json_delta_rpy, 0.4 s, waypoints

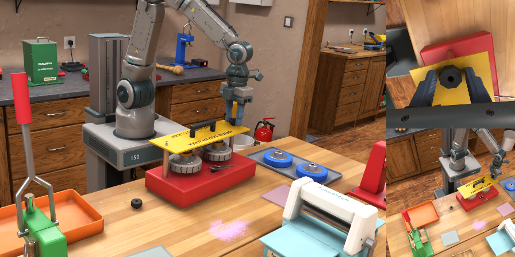R 416 159 180, 1 0 -100, 100 -6 1, 41. Base. Camera 1319 -788 599, -72 61 -33, 63 77 7

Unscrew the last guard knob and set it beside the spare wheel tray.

{"arm": {"position": {"x": -0.1, "y": 0.2, "z": 0.2}, "rotation": {"roll": 0.4, "pitch": 0.2, "yaw": -50.3}}, "base": {"forward": 0.1, "left": 0.0, "turn_left": 0.0}}
